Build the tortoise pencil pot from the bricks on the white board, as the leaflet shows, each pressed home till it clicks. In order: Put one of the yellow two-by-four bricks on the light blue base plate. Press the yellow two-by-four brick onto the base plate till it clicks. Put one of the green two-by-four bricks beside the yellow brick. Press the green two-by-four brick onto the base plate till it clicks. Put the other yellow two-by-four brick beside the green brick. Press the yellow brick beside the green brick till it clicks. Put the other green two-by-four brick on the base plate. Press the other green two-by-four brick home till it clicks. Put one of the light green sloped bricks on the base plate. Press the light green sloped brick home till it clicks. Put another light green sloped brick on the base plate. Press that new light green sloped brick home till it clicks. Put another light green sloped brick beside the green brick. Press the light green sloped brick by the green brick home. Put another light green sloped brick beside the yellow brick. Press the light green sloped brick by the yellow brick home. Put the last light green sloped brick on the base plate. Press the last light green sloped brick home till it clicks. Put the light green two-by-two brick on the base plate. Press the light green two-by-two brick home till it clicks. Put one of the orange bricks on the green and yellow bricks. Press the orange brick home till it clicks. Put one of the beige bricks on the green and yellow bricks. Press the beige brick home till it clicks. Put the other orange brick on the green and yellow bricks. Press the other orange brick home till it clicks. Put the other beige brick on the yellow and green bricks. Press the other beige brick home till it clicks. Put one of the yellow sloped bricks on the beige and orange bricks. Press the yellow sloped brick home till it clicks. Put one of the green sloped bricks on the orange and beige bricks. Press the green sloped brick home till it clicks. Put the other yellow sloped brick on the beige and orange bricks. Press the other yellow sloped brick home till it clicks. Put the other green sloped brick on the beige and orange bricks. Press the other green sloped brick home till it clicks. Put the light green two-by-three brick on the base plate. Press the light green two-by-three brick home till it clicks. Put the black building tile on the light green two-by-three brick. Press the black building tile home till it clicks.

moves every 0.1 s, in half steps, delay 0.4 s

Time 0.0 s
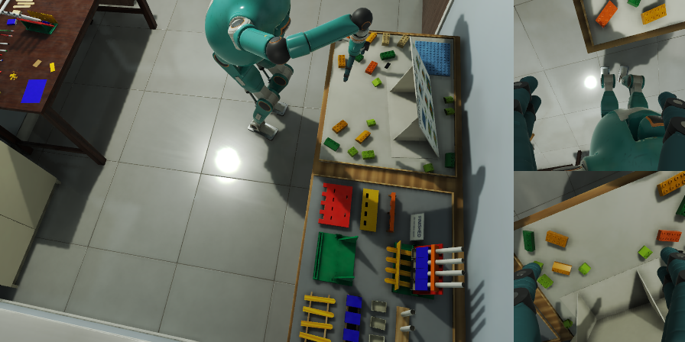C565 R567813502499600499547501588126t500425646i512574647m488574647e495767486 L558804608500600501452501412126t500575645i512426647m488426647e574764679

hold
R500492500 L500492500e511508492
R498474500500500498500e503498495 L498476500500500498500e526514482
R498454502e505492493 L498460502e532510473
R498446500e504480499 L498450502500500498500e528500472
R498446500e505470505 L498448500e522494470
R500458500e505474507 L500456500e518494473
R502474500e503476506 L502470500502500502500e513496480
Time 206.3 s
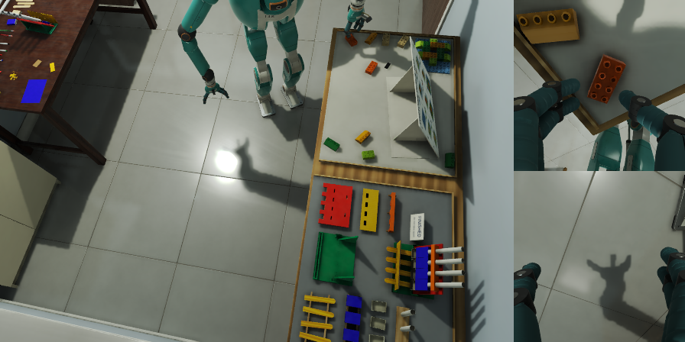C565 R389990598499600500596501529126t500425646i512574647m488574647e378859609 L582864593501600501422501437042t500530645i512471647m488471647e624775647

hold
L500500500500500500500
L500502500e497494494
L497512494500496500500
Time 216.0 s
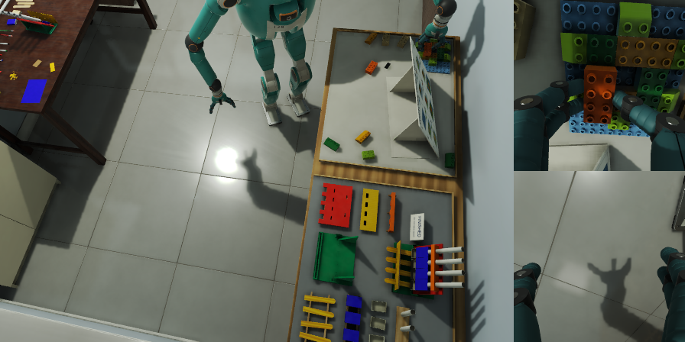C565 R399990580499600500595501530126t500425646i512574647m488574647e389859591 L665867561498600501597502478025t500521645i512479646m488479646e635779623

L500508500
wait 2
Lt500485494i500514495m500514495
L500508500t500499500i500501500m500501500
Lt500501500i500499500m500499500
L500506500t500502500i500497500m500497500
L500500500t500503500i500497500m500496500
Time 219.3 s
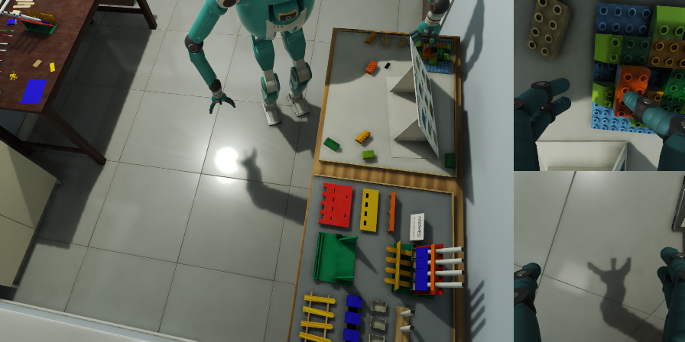C565 R399991580499600500595500530126t500425646i512574647m488574647e389859591 L656864563495600500598505479057t500535644i512460646m488461646e635777627

L494496503t500497500i500510500m500505500
L492476503t500496500i500505500m500505500
L492460503t500498500i500501500m500501500
L492456511500506502500t500491498i500506499m500508499
L487468524500514500500t500481495i500514497m500515497
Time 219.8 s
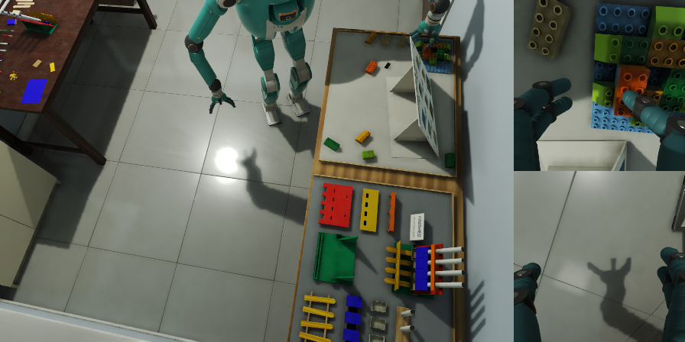C565 R399991580499600500595501530126t500425646i512574647m488574647e389859591 L656864563494600501598506479054t500535646i512463647m488464646e635777628

L475490550497530494500t500496500i500503500m500502500
L462512570497544490500t500506502i500497501
L461526575497546490500
L467534562497538492500t500506501
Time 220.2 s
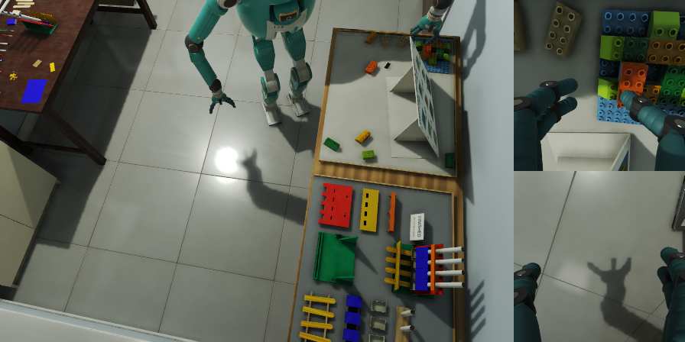C565 R399990580499600500595501530126t500425646i512574647m488574647e388859591 L654857565491600502597509477045t500531645i512469646m488469646e635775630

L478534544497526494500t500502500
L488528526497514496500
L494516511500506500500
hold
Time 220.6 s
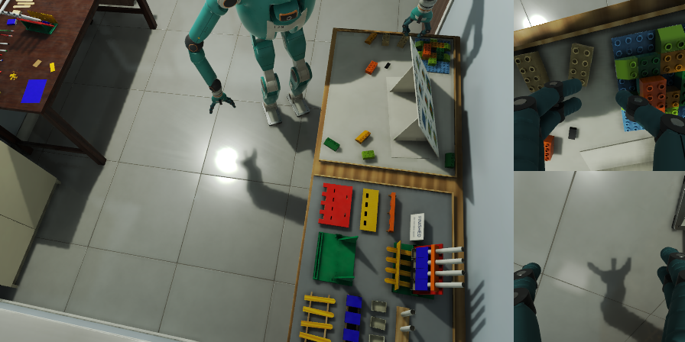C565 R399990580499600500595501530126t500425646i512574647m488574647e389859591 L648858577497600501587503451039t500529646i512472646m488472646e632772644

L500502500500500500500
hold
hold
L498514498
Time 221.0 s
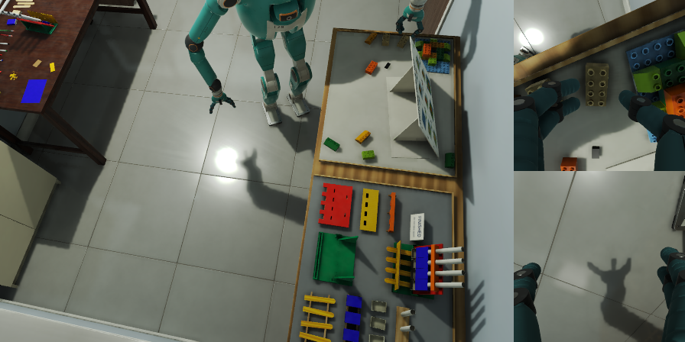C565 R399990580499600500595501530126t500425646i512574647m488574647e389859591 L644863584500600499580499440042t500530646i512471647m488471646e631770650

L493530495502498500500
L493540495
L495540497500498500500
L498534498
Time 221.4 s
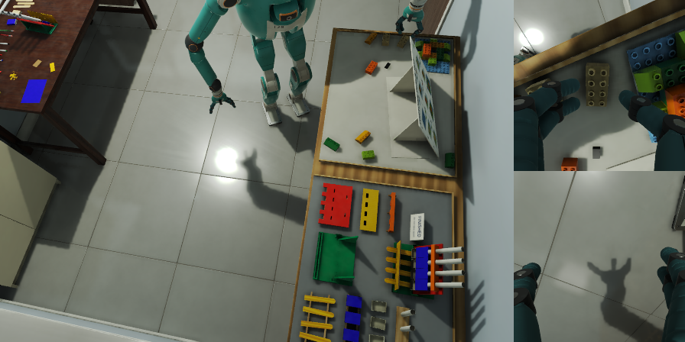C565 R399990580499600500595501530126t500425646i512574647m488574647e389859591 L644864584500600499580499440042t500530646i512471647m488471646e630770650

L500524500
L500512500
hold
hold
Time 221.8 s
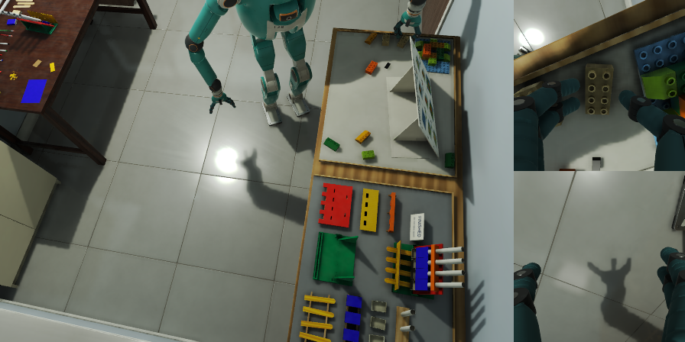C565 R399990580499600500595501530126t500425646i512574647m488574647e389859591 L643871583500600500581500441042t500530646i512471647m488471646e632772646

hold
Lt500495500i500505500m500504500
hold
Lt500495500i500505500m500504500
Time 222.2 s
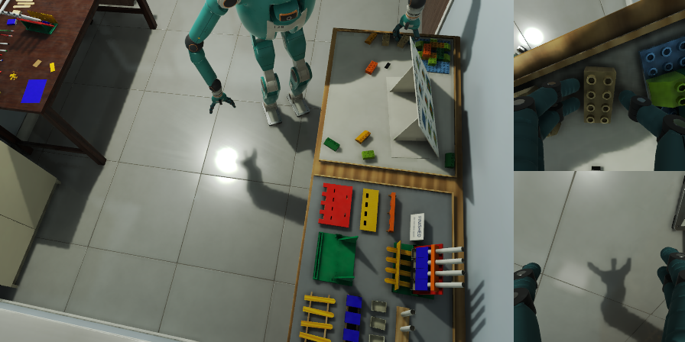C565 R399990580499600500595501530126t500425646i512574647m488574647e389859591 L643874583500600500581500441042t500530646i512471647m488471646e633773644

Lt500495500i500505500m500504500
Lt500495500i500505500m500504500
Lt500495500i500505500m500504500
Lt500499500i500501500m500504501
L500502500t500493497i500505498m500504499
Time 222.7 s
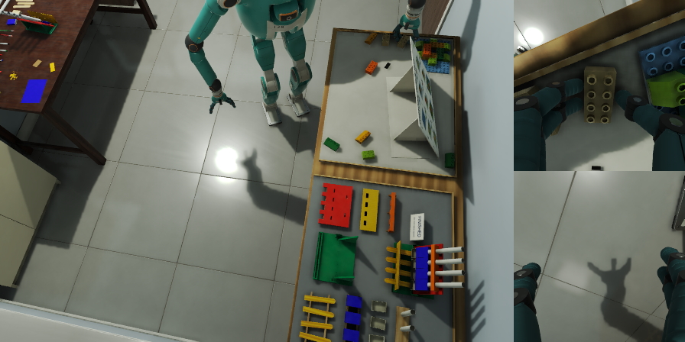C565 R399990580499600500595501530126t500425646i512574647m488574647e389859591 L643874583500600500581500441033t500526646i512476647m488475646e633773644

Lt500480492i500515495m500513496
Lt500470485i500523491m500522491
L502488500500504500500t500468484i500525490m500524490
L502466498500508500500i500526489m500525490
L516446485500524500500
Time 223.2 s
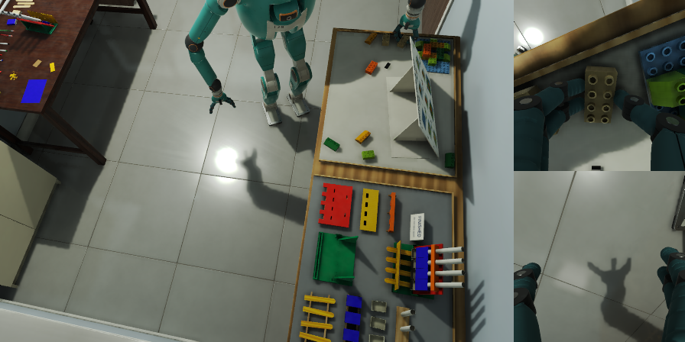C565 R399990580499600500595501530126t500425646i512574647m488574647e389859591 L643874583500600500581500441028t500523646i512478647m488478647e632773644

L538434468502548500500
L557438449500566500500
L570456439500576502500
L577474434500582500500e513516425
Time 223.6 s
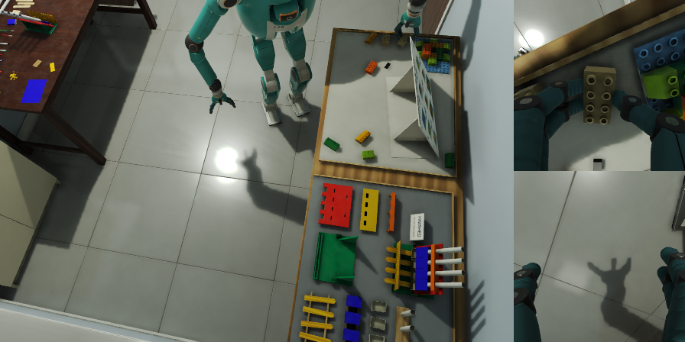C565 R400990580499600500595501530126t500425646i512574647m488574647e389859591 L644869583500600500578500437025t500520645i512478646m488478646e632772646

L581486429500586498500e509514414
L577494432500578498500e507522410
L570508441500564498500e503530413
L556516455500546498500
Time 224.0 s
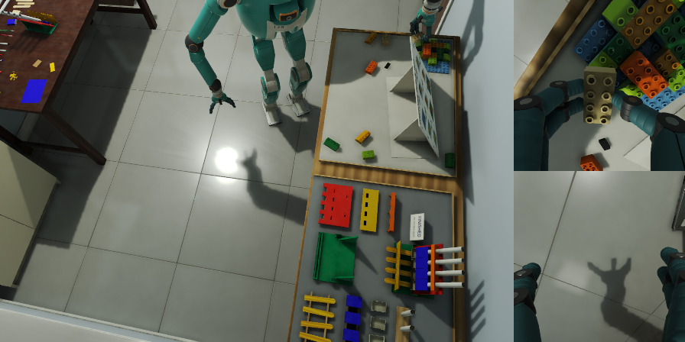C565 R399990580499600500595501530126t500425646i512574647m488574647e389859591 L657858571499600500539500408025t500520645i512478646m488478646e633773640

L538518470500528498500
L522516483500514498500
L509508493500506498500
hold
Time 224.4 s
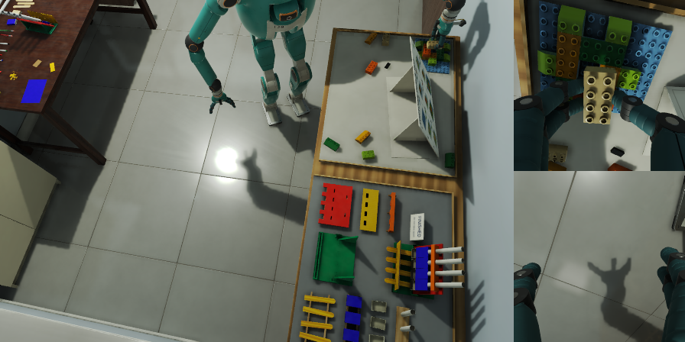C565 R399990580499600500595501530126t500425646i512574647m488574647e389859591 L672858558499600500487500401025t500520645i512478646m488478646e635778621

hold
L502504500502498500500
L504510497506496499500
L501520496
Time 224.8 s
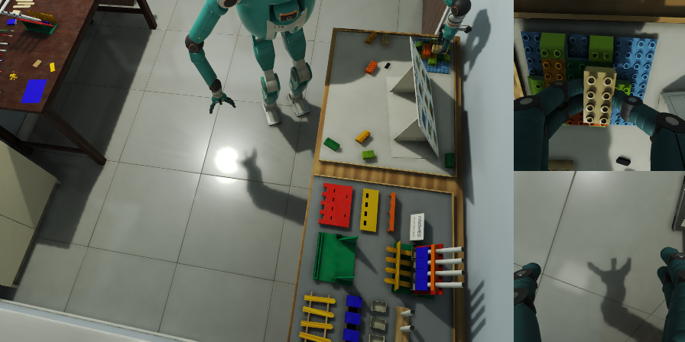C565 R399990580499600500595501530126t500425646i512574647m488574647e389859591 L676861554500600501477500403025t500520645i512478646m488478646e634782613

L500524498
L498522500
L498516500
L496510501
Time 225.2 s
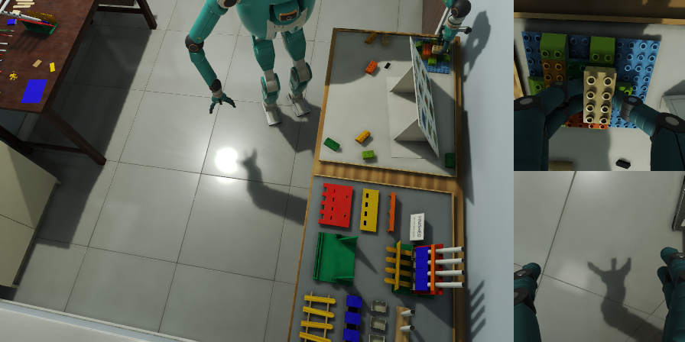C565 R399990580499600500595501530126t500425646i512574647m488574647e389859591 L676862554500600503479503402025t500520645i512478646m488478646e634783611

L498506500
L500506502
L500506500t500471486m500525489
L500506500
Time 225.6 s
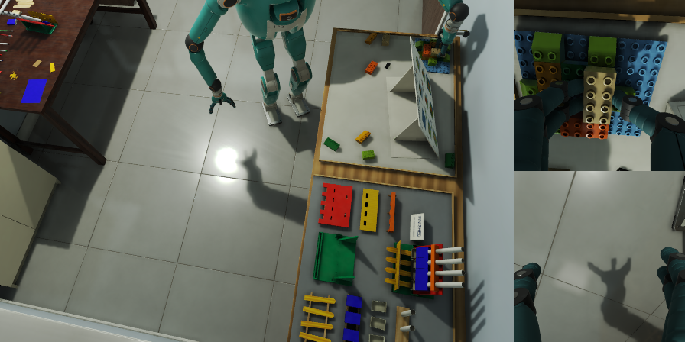C565 R399990580499600500595501530126t500425646i512574647m488574647e389859591 L676866554500600503479503402025t500520645i512478646m488478646e634785610

hold
L500506500
hold
hold
L500500500
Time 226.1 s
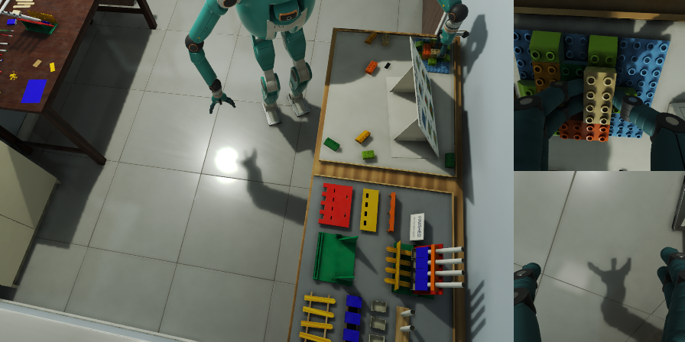C565 R399990580499600500595501530126t500425646i512574647m488574647e389859591 L676867554500600503479503402025t500520645i512479646m488478646e634785610

L500496500
L500496498
L500496498502500498500
hold
L500502500
L500506500
L500508500
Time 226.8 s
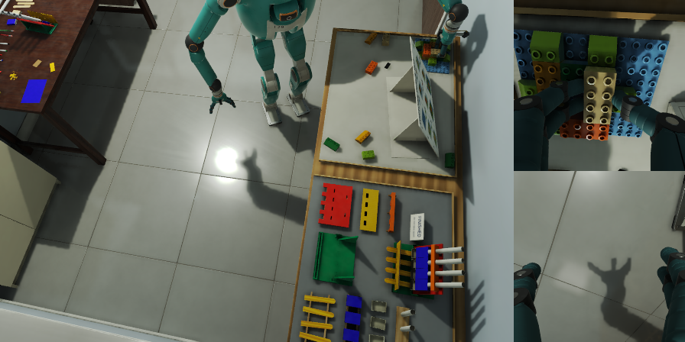C565 R400990580499600500595501530126t500425646i512574647m488574647e389859591 L676867554500600503479503402025t500521645i512479646m488478646e634785610

L500506500
L500506500
hold
L500506500
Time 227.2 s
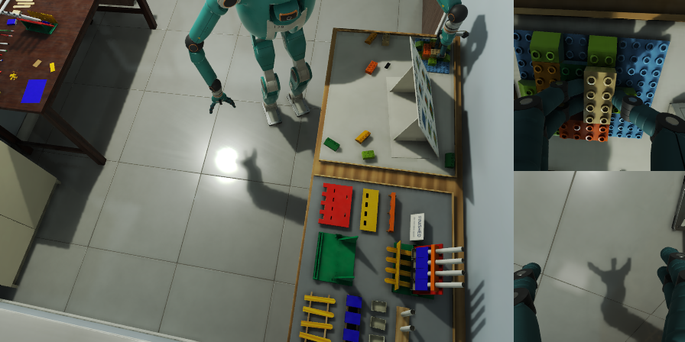C565 R399990580499600500595501530126t500425646i512574647m488574647e389859591 L676867554501600504479504402025t500521645i512479646m488478646e634785610

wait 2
L500508500t500484495i500514496m500513496
Lt500501500i500501500m500501500
Lt500502500i500499500m500499500
L500506500t500503500i500497500m500498500
L500500498t500503500i500496500m500496500
L500490500t500508500i500492500m500492500
L500474500t500516500i500485500m500484500
L500462502m500487500
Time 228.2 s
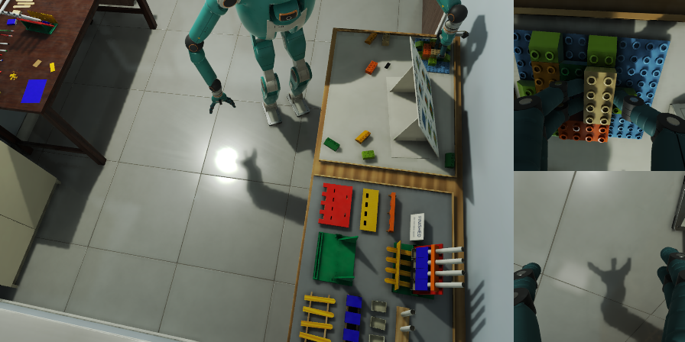C565 R399990580499600500595501530126t500425646i512574647m488574647e389859591 L676868554501600504479504402028t500523645i512477647m488477646e634785610

L502464514502500500500t500510500
L504478528504500499500
L506490542508500499500i500498500
L507498546510500499500
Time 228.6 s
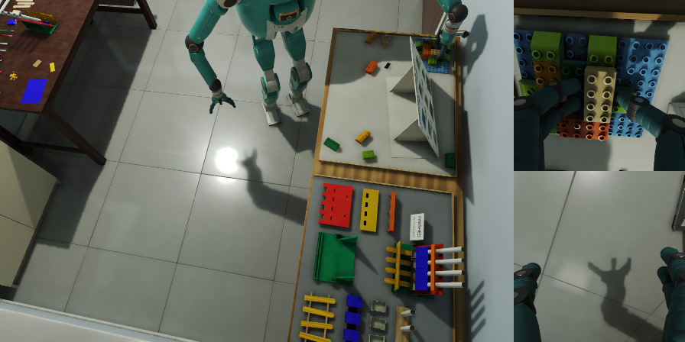C565 R400990580499600500595501530126t500425646i512574647m488574647e389859591 L676866554501600504479504402044t500531645i512470647m488469646e634784610

L507504533
L503508520504500499500
L501512508
L500516502
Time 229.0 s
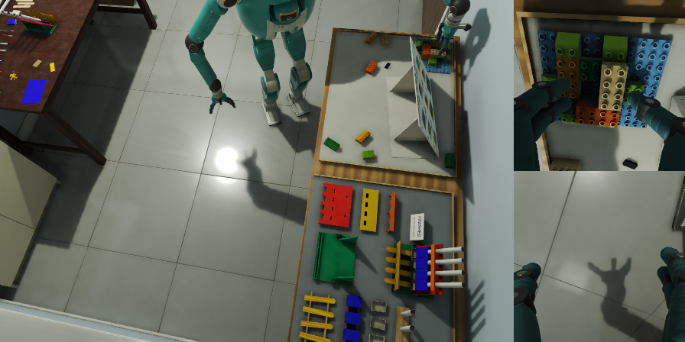C565 R399990580499600500595501530126t500425646i512574647m488574647e389859591 L677860559502600507479507402062t500540645i512461647m488461646e634781615

L500522498
L501526496
L502532498t500502501
L502536500t500504501
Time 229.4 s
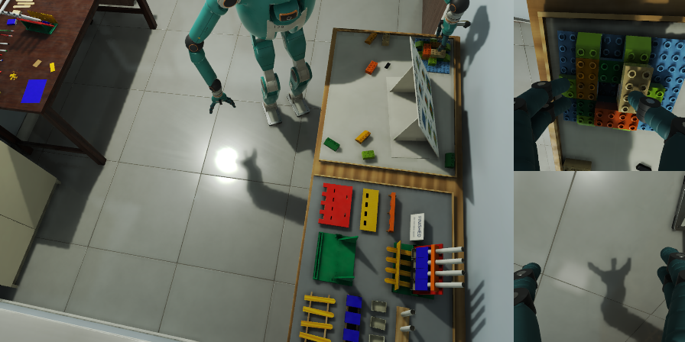C565 R399990580499600500595501530126t500425646i512574647m488574647e389859591 L678862565503599510479510403063t500540645i512460647m488461646e635781617

L502534502t500505502
Lt500507503
L503532506t500509503
L503532510t500510504
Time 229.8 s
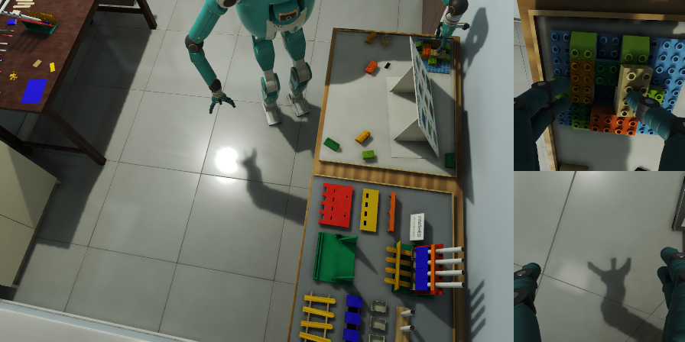C565 R399990580499600500595501530126t500425646i512574647m488574647e389859591 L677864563502600508479508403060t500537644i512460647m488461646e635782616

Lt500512503
L503532508t500512503
Lt500513503
Lt500513503
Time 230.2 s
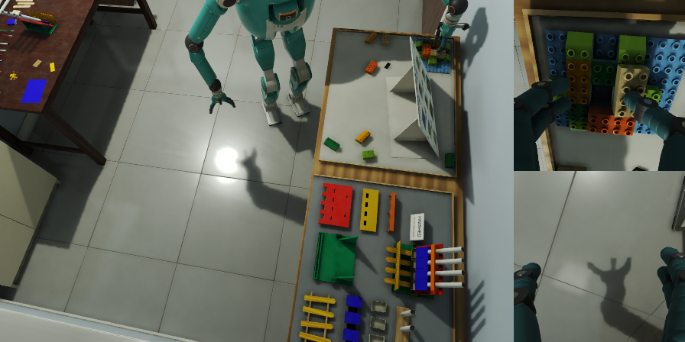C565 R399991580499600500595500530126t500425646i512574647m488574647e389859591 L677864563502600506479506402058t500535644i512460647m488461646e635782617

L502528502t500502502i500504500m500504500
L502514502t500497501i500510500m500505500
L502494502t500496500i500505500
L501474504t500495500i500505500m500505500
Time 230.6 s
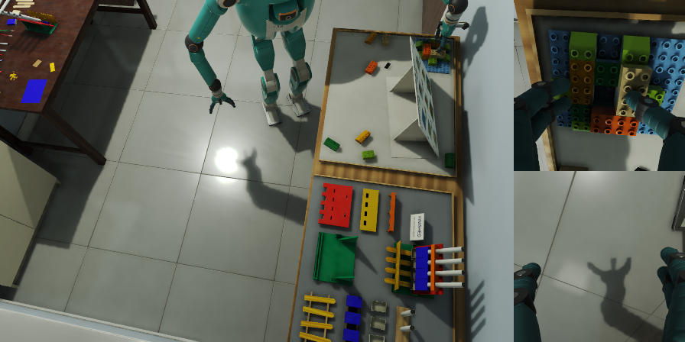C565 R399991580499600500595500530126t500425646i512574647m488574647e389859591 L677864564502600505479506402060t500537645i512460647m488461646e635782618

L498458502506500499500t500495499i500504500m500505500
L482452499502510500500t500496500m500505500
L463456497500522500500t500495499i500504499m500503500
L428468503500544500500t500487497i500510498m500509498
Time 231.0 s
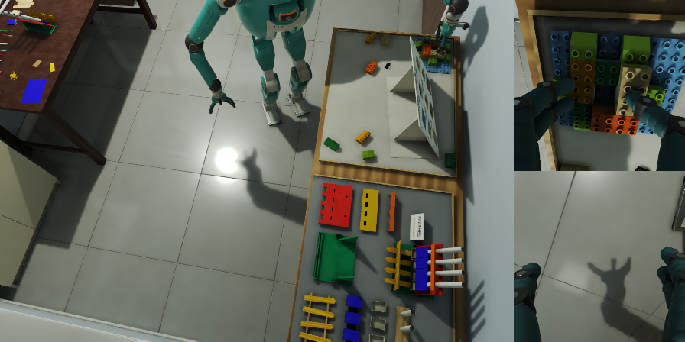C565 R399990580499600500595501530126t500425646i512574647m488574647e389859591 L677864564502600508479508403054t500537646i512467647m488465646e635782618

L396480507498564500500t500499500i500501500m500501500
L380492512496578503500t500503501i500498501
L377500514499586504500
L382508507499592504500
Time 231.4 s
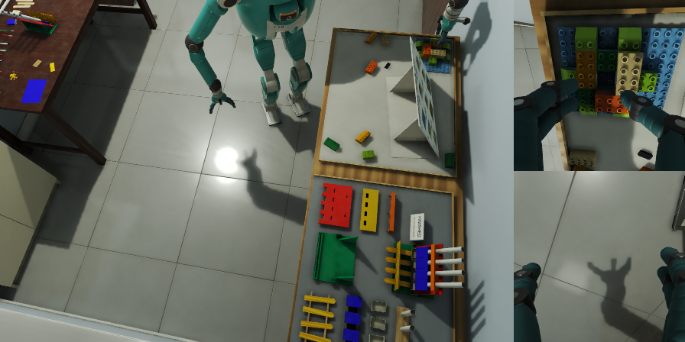C565 R399990580499600500595501530126t500425646i512574647m488574647e389859591 L674854564503600509471509405044t500531645i512470647m488469646e635778621

L388512494499594504500i500499500
L393516475499594506500
L397518459501592506500e504504457
L399522446501590506500e502504435
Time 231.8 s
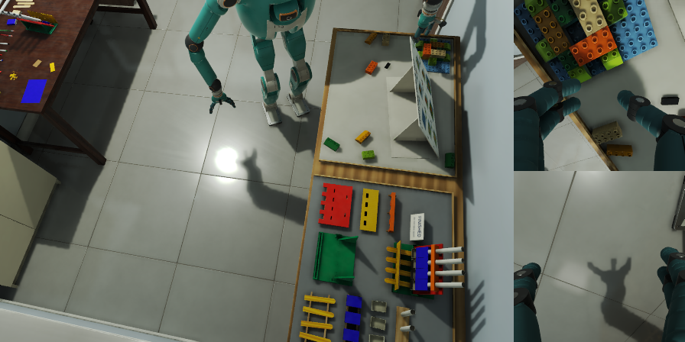C565 R399990580499600500595501530126t500425646i512574647m488574647e389859591 L650851566506600505426508433041t500530645i512471647m488471646e634773635

L400524440501586506500
L405528445503574504500
L414528454501558504500
L435528471500540502500
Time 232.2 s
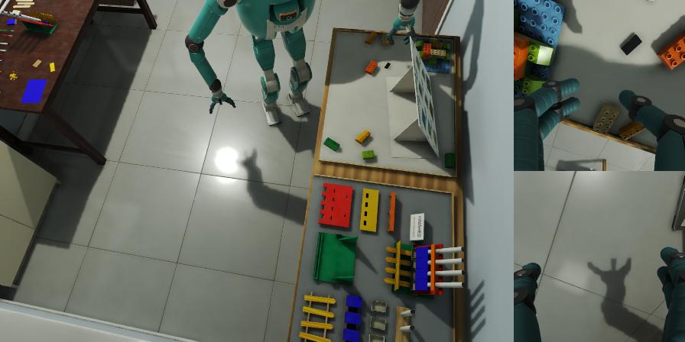C565 R399990580499600500595501530126t500425646i512574647m488574647e389859591 L627854562504600500400504496043t500531646i512470647m488471646e634773633

L457524484500524502500
L479514493
hold
L500502500500500500500
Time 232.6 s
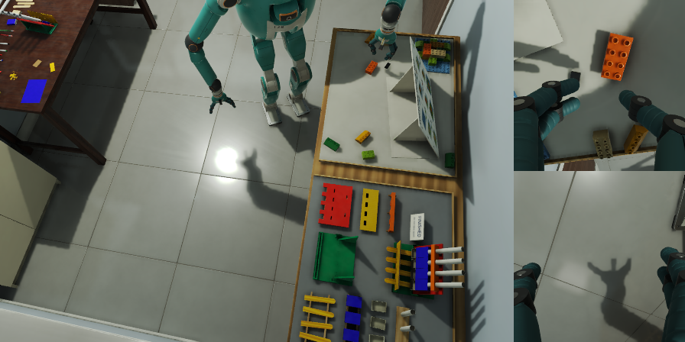C565 R399990580499600500595501530126t500425646i512574647m488574647e389859591 L606860550501600500413501550043t500531646i512470647m488471646e634776616

hold
L500504500
L499514496
L497530492500498500500
L497540494
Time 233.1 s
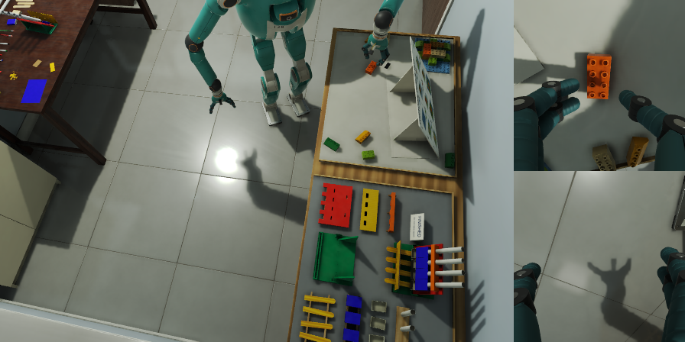C565 R399990580499600500595501530126t500425646i512574647m488574647e389859591 L601863548500600500419500559043t500531646i512470647m488471646e633777611

L499544496e497512482
L500536498
L500524498
L500514500
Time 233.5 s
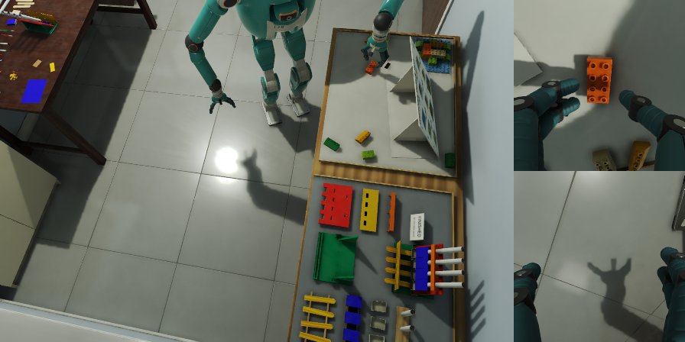C565 R399990580499600500595501530126t500425646i512574647m488574647e389859591 L600866548500600500419500559043t500531646i512470647m488471646e633779609

hold
hold
hold
Lt500495500i500505500m500504500
